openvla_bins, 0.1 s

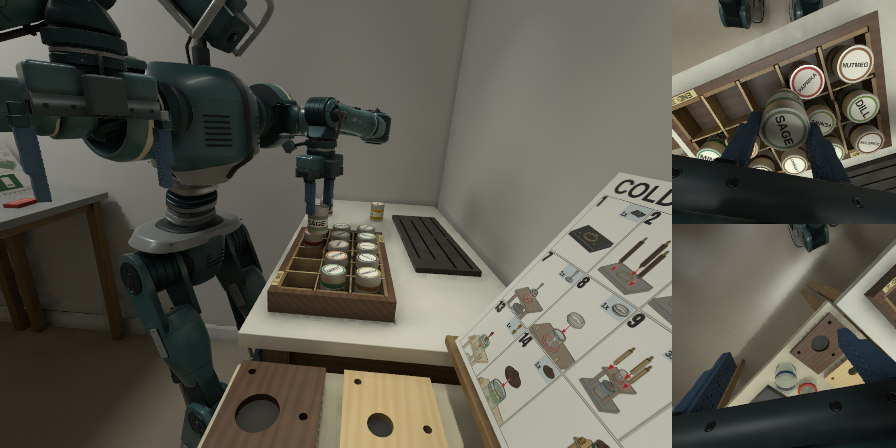R -264 -48 365, -6 95 32, 65 -21 73, 110. L -39 -39 727, -5 95 32, 62 -22 75, 48. Base. Camera 347, 5 -95 -32

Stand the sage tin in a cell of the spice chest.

128 128 128 128 128 128 255 125 133 124 128 128 128 93 128 128 128
